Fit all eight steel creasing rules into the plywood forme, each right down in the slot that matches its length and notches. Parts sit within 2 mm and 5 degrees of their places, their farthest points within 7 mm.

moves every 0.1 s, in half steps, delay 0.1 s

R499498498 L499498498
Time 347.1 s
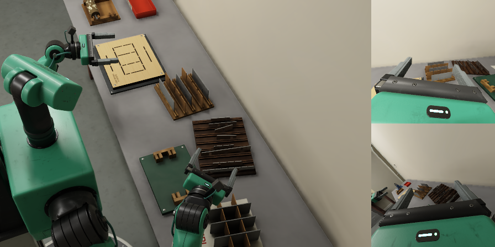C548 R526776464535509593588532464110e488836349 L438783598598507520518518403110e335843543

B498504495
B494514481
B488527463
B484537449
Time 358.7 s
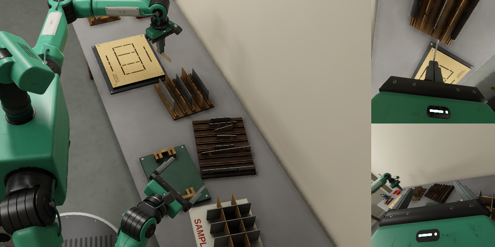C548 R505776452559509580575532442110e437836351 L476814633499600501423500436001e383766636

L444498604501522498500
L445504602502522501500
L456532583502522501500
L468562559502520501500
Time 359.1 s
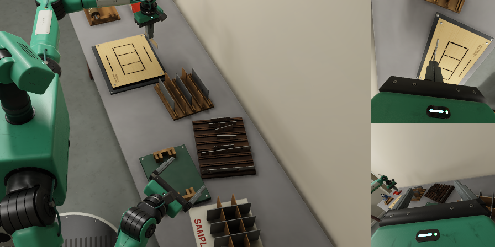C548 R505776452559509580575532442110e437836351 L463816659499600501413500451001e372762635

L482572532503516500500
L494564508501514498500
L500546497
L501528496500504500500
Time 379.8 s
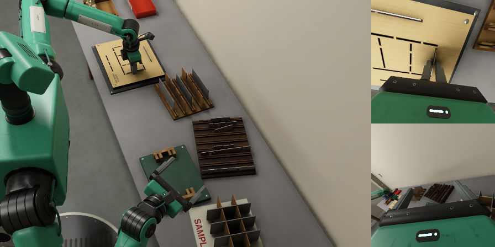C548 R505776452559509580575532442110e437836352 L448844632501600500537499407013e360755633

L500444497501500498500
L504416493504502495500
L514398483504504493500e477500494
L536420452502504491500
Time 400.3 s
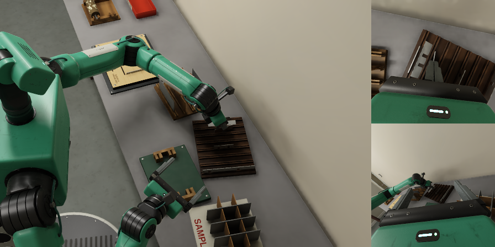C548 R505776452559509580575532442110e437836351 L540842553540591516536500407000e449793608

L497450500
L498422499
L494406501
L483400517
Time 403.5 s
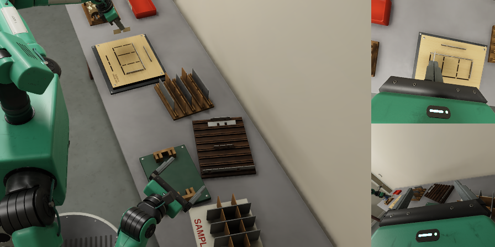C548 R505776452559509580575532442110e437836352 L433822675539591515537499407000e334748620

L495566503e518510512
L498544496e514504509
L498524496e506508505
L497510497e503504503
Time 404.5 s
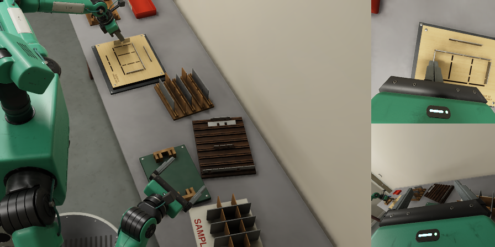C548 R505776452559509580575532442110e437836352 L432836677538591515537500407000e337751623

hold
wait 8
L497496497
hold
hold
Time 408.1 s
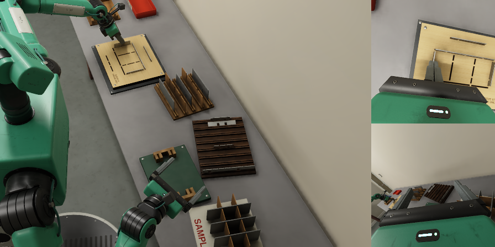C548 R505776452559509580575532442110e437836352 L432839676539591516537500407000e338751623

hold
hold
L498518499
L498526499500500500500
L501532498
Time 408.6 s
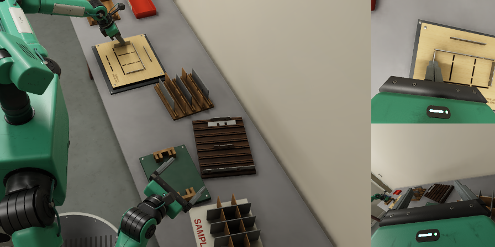C548 R505776452559509580575532442110e437836352 L432840676540590516537500407000e338751624

L501538498
L502542501
L502544501
hold
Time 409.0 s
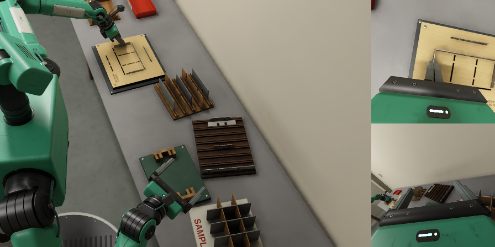C548 R504776451559509580575533442110e437836352 L432841676541590517537501407001e339751624

hold
L498516499
L497502497
L497498497
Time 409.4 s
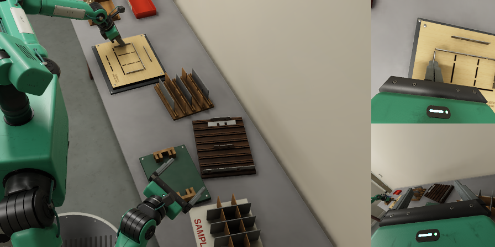C548 R505776451559509580575532442110e437836352 L432843676540590517537501407001e339751624

hold
hold
hold
L497498497499500502514
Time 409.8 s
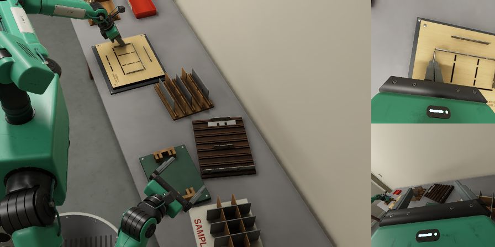C548 R505776452559509580575532442110e437836352 L432843676540590516537500407001e339751624

hold
L497498497
hold
L498492499e496508499
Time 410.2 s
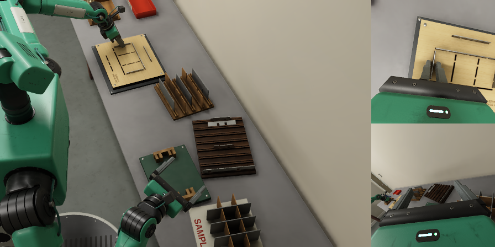C548 R505776452559509580575532442110e437836352 L432843676539591516537500407015e339751624

L498472499
L498446496499502502500
L502416491497504503500
L509398479499504504500
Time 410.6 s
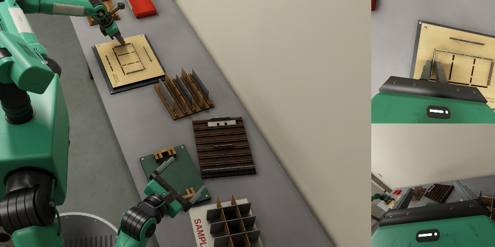C548 R505776452559509580575532442110e437836352 L432837676539591515537500407015e337751623

L529422449498504506500e498486496
L550456417498504506500e515496507
L562482401498504506500e523502513
L565494395498504506500
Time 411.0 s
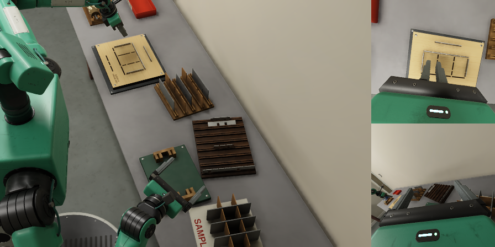C548 R505776452559509580575532442110e437836352 L438821666535593513534500406015e336748622

L565500395498504506500
L566500394498504506500
L565500395498504506500
L563498397498504506500e566532530
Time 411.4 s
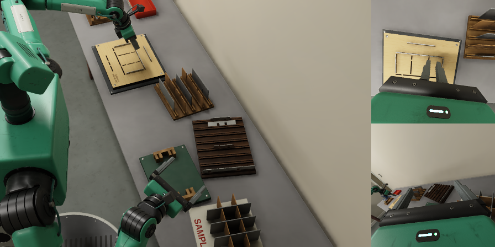C548 R505776452559509580575532442110e437836352 L453821643531595510531500405015e345749627

L563498394498504506500e577546532
L565498395498504506500
L565498395498506506500
L563500394496506507500
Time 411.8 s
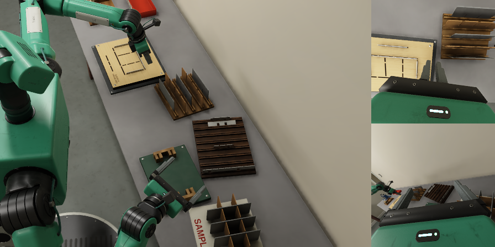C548 R505776452559509580575532442110e436835352 L467820620527596508528500404015e362757633

L563500397498504506500
L563498397498504506500
L563498397498504506500
L563498397498504506500
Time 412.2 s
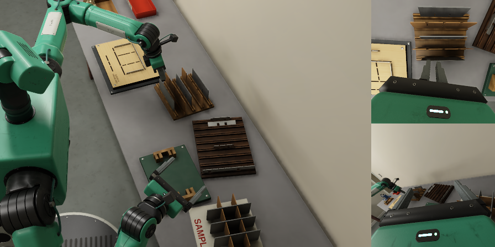C548 R505776452559509580575532442110e436835352 L482821597522597506525500403015e386768636

L565500395498504506500
L563498397499504507500
L563498397499504507500
L561500397499504504500
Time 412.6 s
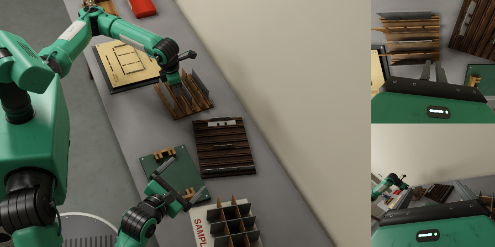C548 R505776452559509580575532442110e436835352 L496821574517599504522500402015e415778631

L562498396499504504500
L563498397498504506500e614510430
L563498397498504506500
L563498397498504506500
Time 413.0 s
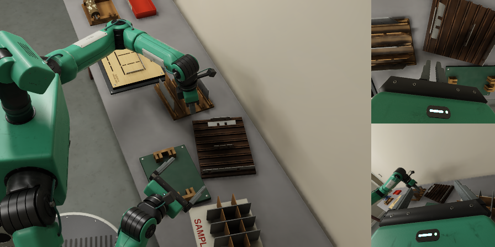C548 R505776452559509580575532442110e437836352 L511821552512599503519501402015e441782617

L563498397498504506500
L562500398499504504500
L562498398499504504500
L562498398498504506500
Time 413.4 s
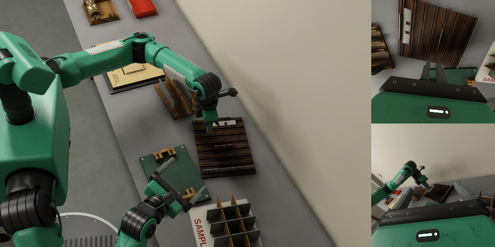C548 R505776452559509580575532442110e437836352 L525821529507600502516501401015e462783598

L562504401498504506500
L556514409499504504500
L534538443500504503500
L513558477499504502500
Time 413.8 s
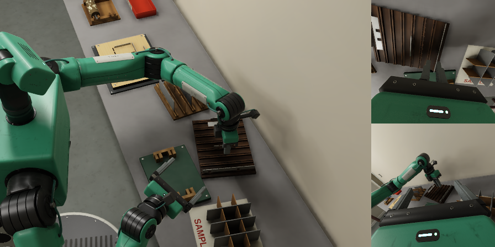C548 R505776452559509580574532442110e437836352 L539822507501600501513501401015e476782575

L503554500
L499532504
L497514503500500500500
hold
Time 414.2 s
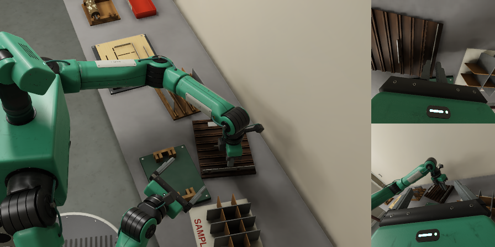C548 R505776452559509580575532442110e437836352 L541833503500600501511501401015e477786571

hold
hold
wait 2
L497498503
L499500504
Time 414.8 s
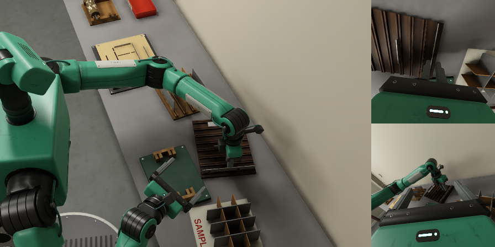C548 R505776452559509580575532442110e437836351 L541834503500600501511501401015e477787571

hold
L497498503
hold
hold
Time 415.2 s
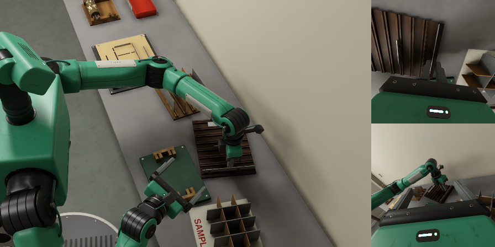C548 R505776452559509580575532442110e437836351 L541834504500600501511501401015e476787571

hold
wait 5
L499516502
L499534504
L499534504
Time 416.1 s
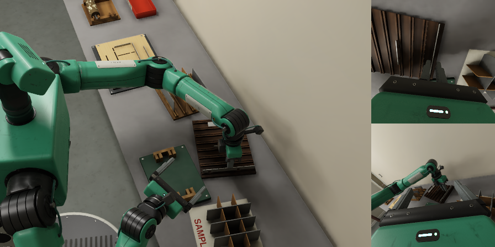C548 R505776452559509580575532442110e437836351 L541838504500600501511501401015e476789571

L497524503
L497518500
L497514500
L499508502
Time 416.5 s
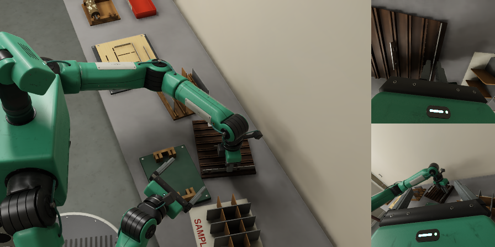C548 R505776452559509580575532442110e437836351 L541842504500600501511501401015e475791571

L499502502
hold
L497498500500500500485
hold
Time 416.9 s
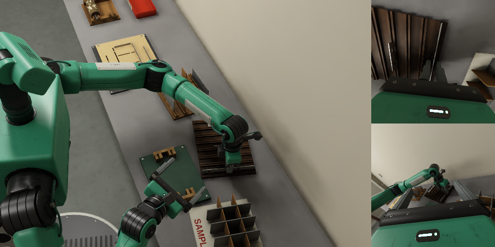C548 R505776452559509580575532442110e437836351 L541843504500600501511501401015e475791571

hold
hold
hold
hold
L499474502
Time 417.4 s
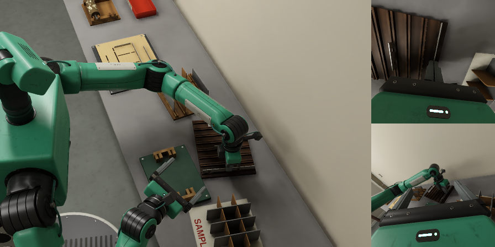C548 R505776452559509580575532442110e437836351 L541843504500600501511501401001e475791571

L499448502
L497420500498506499500
L493402505500514500500
L482398522500518500500
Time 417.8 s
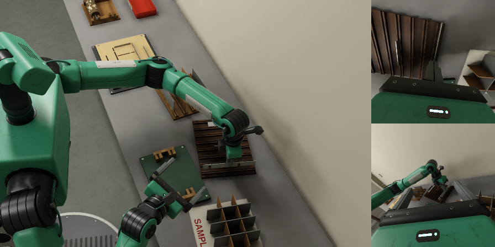C548 R505776452559509580575532442110e437836351 L541830504500600500508500400001e477783572

L466410542500520500500
L447444568500520500500e471462574
L432478587499520502500e452474597
L426496597499522502500
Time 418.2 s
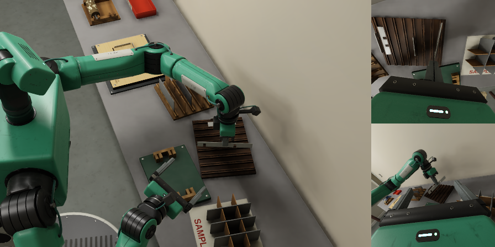C548 R505776451559509580575533442110e437835351 L534815513501600501495501400001e473776582

L425500599499522502500
L423500597500520500500
L420500598502520501500
L422500596500520503500
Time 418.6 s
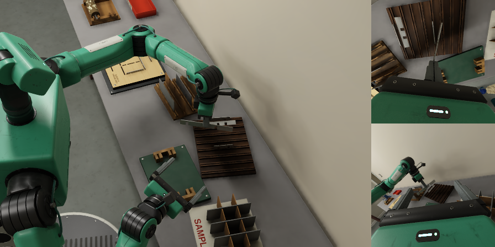C548 R505776452559509580575532442110e437836351 L519814534501600500479500402001e458776604

L425500596500520503500
L425502596500522500500
L424500596500522500500
L426500594500520503500
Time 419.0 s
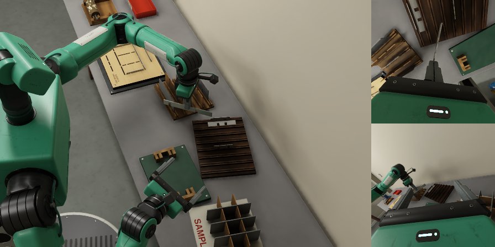C548 R505776452559509580575532442110e437836351 L502814555500600500463500407001e438775621

L426498594502520501500
L425498591500520500500
L423498595500520500500
L426498594502520501500
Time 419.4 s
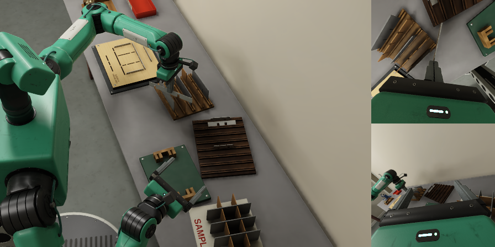C548 R505776452559509580575532442110e437836352 L486814576500600500449500414001e412773632

L426498594502520501500
L424498593502522501500
L425498591502522501500
L427496593502520501500
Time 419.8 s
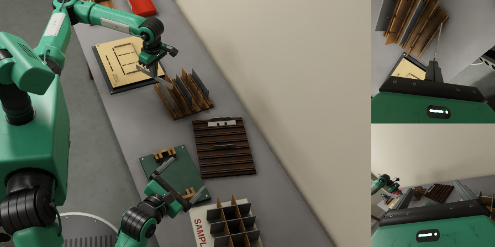C548 R505776452559509580575532442110e437836352 L470815597500600500436500423001e385767636

L427496593500520500500
L425498591500520500500
L425498591502520501500
L425498591502522501500
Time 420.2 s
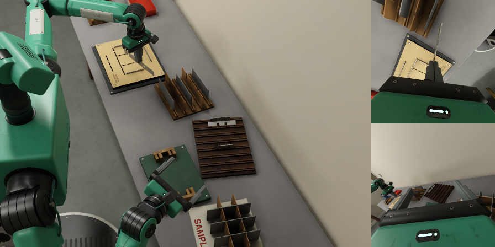C548 R505776452559509580575532442110e437836352 L454815618500600500425500434001e361759633

L428496591500520500500e431482474
L427500593500520500500
L429510587502522501500
L443544567502522501500
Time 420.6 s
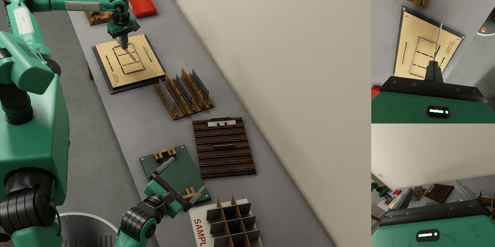C548 R505776452559509580575532442110e437836352 L438815639500600500415500447001e345754627

L466574542502520501500
L484580520502516501500
L496568505500512500500e512508507
L500548497500508500500e512512507
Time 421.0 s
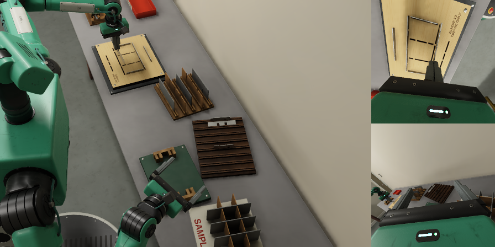C548 R505776452559510580575532442110e437836352 L429829650499600501408499460001e342751626

L500528497
L498510496
L498500496
hold
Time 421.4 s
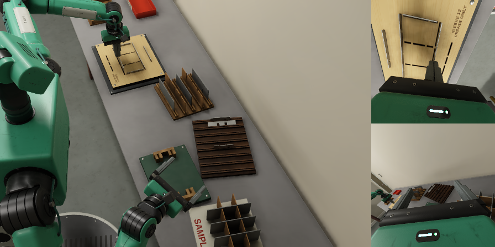C548 R505776452559509580575532442110e437836352 L429837650499600500407499463001e344753627

hold
hold
hold
L499496494
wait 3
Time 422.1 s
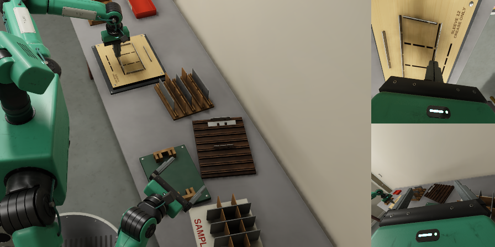C548 R505776452559509580575532442110e437836352 L429837650499600500407499463001e344753627

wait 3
L498504499501500498500
L498512499
L498512499
L500506497
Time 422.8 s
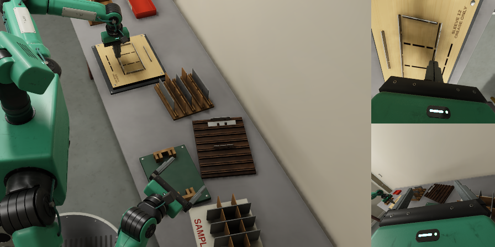C548 R505776452559509580575532442110e437836352 L429838650499600501407500463001e344753627

L500504497
L498502499502500501500
L500500500
hold
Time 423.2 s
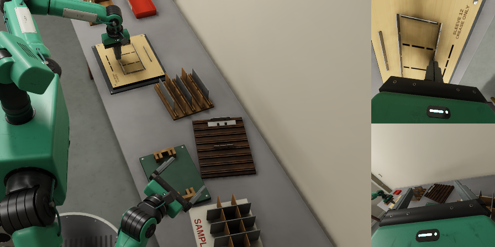C548 R505776452559509580575532442110e437836352 L429840650499600501407500463001e345753627

L497498497
L494498498
hold
L498500499
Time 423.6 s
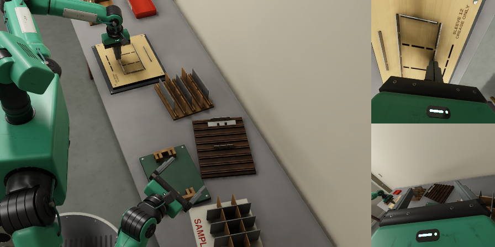C548 R505776452559509580575532442110e437836352 L429840650499600501407499463001e345753627

L500506500500500500500
L500512500498500499500
hold
hold
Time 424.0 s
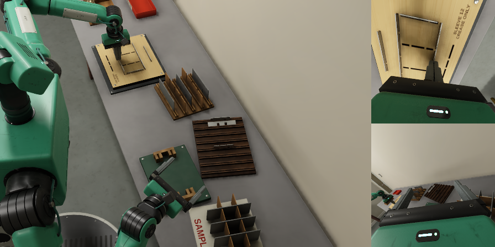C548 R505776452559509580575532442110e437836352 L429841650500600500407500463001e345753627

hold
L498512499
L498522499500500500500
L498526499
L498526499
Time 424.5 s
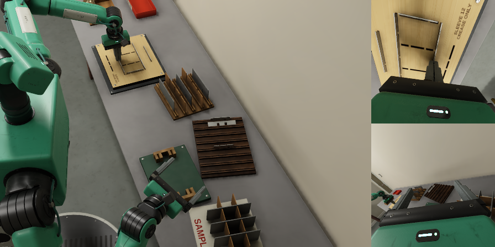C548 R505776452559509580575532442110e437836352 L429843650500600500407500463001e345753627

L498528499
L498534499
L498536499
L498534499
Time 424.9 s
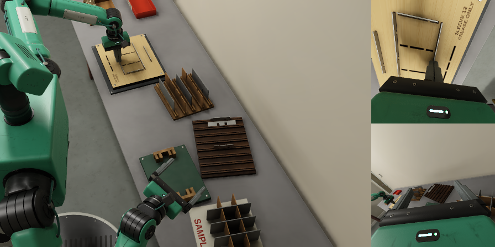C548 R504776451559509580575533442110e437836352 L429844650501600501407501463001e346753628

L498518499
L498504499
L498500499
hold
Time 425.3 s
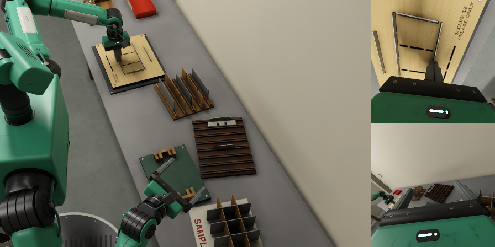C548 R505776452559509580575532442110e437836352 L429844650500600500407500463001e346753628

hold
hold
L498500499500500500514
hold
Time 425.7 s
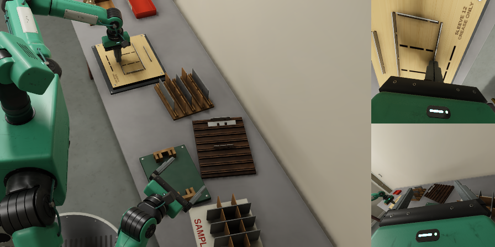C548 R505776452559509580575532442110e437836352 L429844650500600500407500463001e346753628

hold
hold
L500494497
L500474497498498499500e488502496
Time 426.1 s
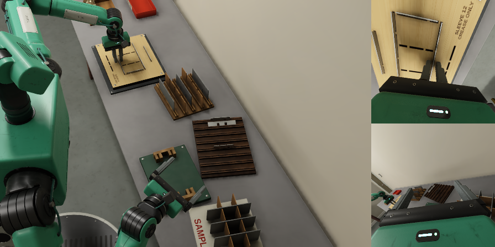C548 R505776452559509580575532442110e437836352 L429844650499600500407499463015e346753628

L500446497498494499500e481502492
L502416491497486497500e478498489
L510400482494480498500e484496492
L537420455493476496500e503502503
